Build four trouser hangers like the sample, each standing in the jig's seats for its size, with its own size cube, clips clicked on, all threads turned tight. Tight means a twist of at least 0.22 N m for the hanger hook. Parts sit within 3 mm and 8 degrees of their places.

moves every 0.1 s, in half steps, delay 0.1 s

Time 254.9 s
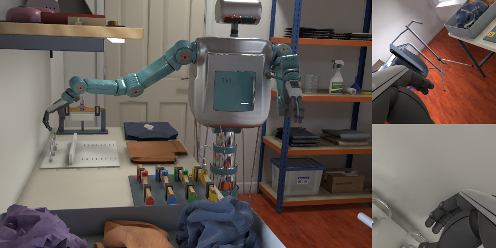C512 R354608707500600500402500479025t515527624i524567626m507567625e438561754 L604570633500600500487500599096t515512623i521394624m504394625e619571706

hold
R500500500500502500500
hold
hold
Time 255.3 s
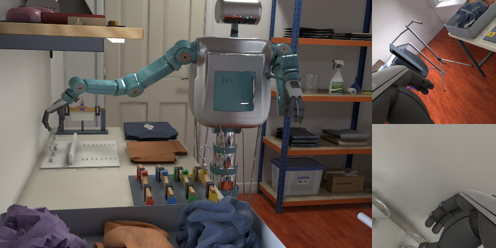C512 R354608707500600500402500480025t515527624i524567626m507567625e438561754 L604570633500600500487500599096t515512623i521394624m504394625e619571706

R502530500500506500500e501504496
R502562500502510500500
R500580500502508500500
R500580498
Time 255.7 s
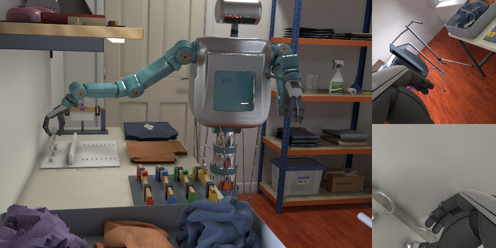C512 R354616707500600501401500484025t515527624i524567626m507567625e438562752 L604570633500600500487500599096t515512623i521394624m504394625e619571706

R502572500
R502558500
R500534500
hold
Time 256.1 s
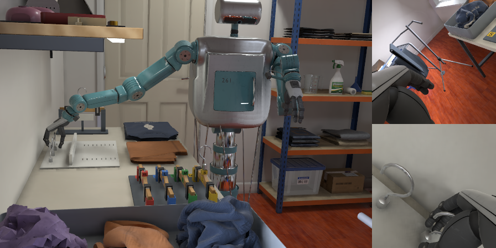C512 R355630707501600501401501485025t515527624i524567626m507567625e440564746 L604570633500600500487500599096t515512623i521394624m504394625e619571706

hold
Rt500503500i500496500m500497500
Rt500505500i500494500m500495500
Rt500505500i500494500m500495500
Rt500504500i500493500m500495500
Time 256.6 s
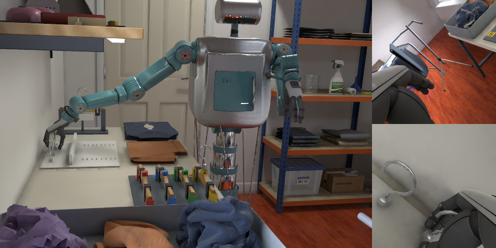C512 R354630707500600501401500485022t515528624i524565626m507566625e440564746 L604570633500600500487500599096t515512623i521394624m504394625e619571706

Rt500504500i500493500m500495500
Rt500504500i500493500m500495500
Rt500505500i499498499m500495500
Rt500503499i499496498m500499499
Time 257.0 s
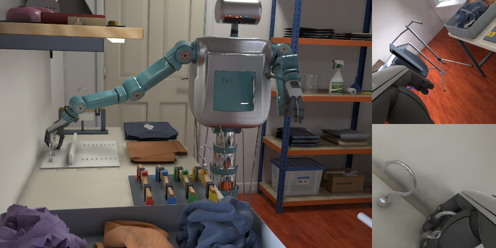C512 R354630707500600501401500485010t515533625i525557627m507559626e440564746 L604570633500600500487500599096t515512623i521394624m504394625e619571706

Rt500507498i498495498m499497498
hold
R500496500
R500470500t501506498
